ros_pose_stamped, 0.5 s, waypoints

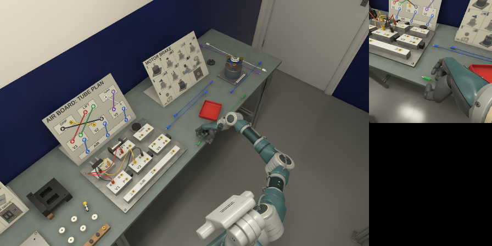R 597 -347 857, -13 48 -87, 97 26 0, 17, tips 17 24 106, 17 69 108, 6 44 74, -10 40 66, -22 39 59. Base. Camera -30 238 2100, 50 -37 -79, -59 -81 0
pose: {position: {x: 0.5973, y: -0.3468, z: 0.8570}, orientation: {x: -0.587, y: -0.768, z: -0.157, w: 0.203}}
gripper: {position: 0.0170}
thumb: {thumb_x: 0.0169, thumb_y: 0.0244, thumb_z: 0.1062}
index: {index_x: 0.0171, index_y: 0.0692, index_z: 0.1077}
middle: {middle_x: 0.0064, middle_y: 0.0437, middle_z: 0.0745}
ring: {ring_x: -0.0100, ring_y: 0.0404, ring_z: 0.0663}
little: {little_x: -0.0217, little_y: 0.0388, little_z: 0.0591}
base: {forward: 0.0000, left: 0.0000, turn_left: 0.000}

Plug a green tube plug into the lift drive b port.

pose: {position: {x: 0.6088, y: -0.3314, z: 0.8126}, orientation: {x: -0.590, y: -0.765, z: -0.157, w: 0.204}}
gripper: {position: 0.0174}
thumb: {thumb_x: 0.0174, thumb_y: 0.0239, thumb_z: 0.1071}
index: {index_x: 0.0171, index_y: 0.0691, index_z: 0.1077}
middle: {middle_x: 0.0064, middle_y: 0.0440, middle_z: 0.0743}
ring: {ring_x: -0.0100, ring_y: 0.0405, ring_z: 0.0666}
little: {little_x: -0.0210, little_y: 0.0393, little_z: 0.0585}
base: {forward: 0.0000, left: 0.0001, turn_left: 0.000}
